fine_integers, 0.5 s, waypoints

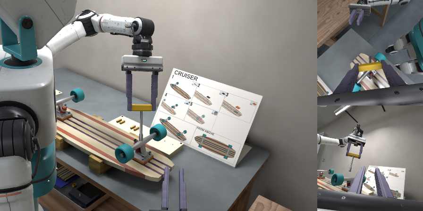R 449 -179 190, 28 88 37, 95 -30 0, 30. L 412 59 279, -6 -40 -91, -100 6 4, 68. Base. Camera 151 -827 748, 30 84 -44, 95 -30 8
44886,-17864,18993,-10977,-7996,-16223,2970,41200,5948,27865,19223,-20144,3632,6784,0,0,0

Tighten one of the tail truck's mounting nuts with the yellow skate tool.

44938,-17845,18942,-10962,-7981,-16234,2970,39413,8604,23865,22606,-20727,873,5798,-7,0,-3
